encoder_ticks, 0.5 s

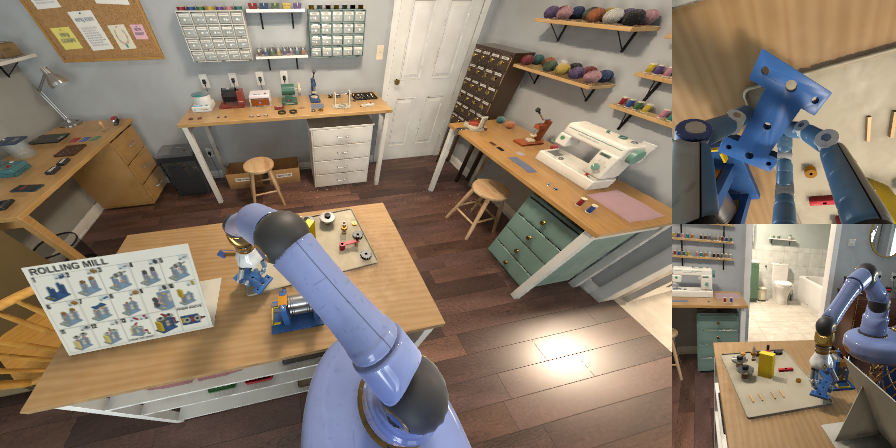R joints -39 54 -4 74 6 52 72, 511 348 62, -2 1 -100, 78 -63 -3, 23, tips 0 -46 146, 5 4 146, -5 4 146. Torso joints 578. Base. Camera 20 137 784, 69 -12 -72, -17 -98 0
1602,2668,2006,2888,2113,2644,2871,23,0,-46,146,5,4,146,-5,4,146,578,0,0,2048

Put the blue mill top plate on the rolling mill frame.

1608,2591,2012,2931,2101,2680,2831,31,0,-20,139,-22,-13,123,22,-12,123,579,0,0,2048
